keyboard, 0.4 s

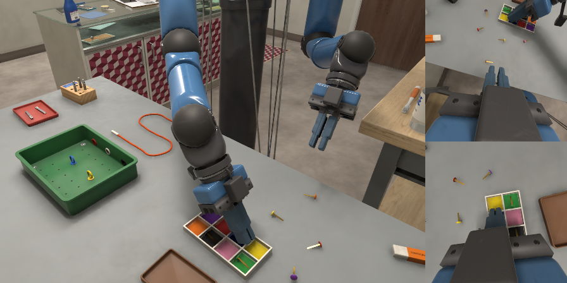R 62 481 390, 42 82 -39, -69 0 -73, 2. L 230 399 570, -37 74 -55, -83 0 56, 9. Camera 503, 0 57 82, 100 -1 0

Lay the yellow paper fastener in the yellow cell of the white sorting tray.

R> r6 w1 z8
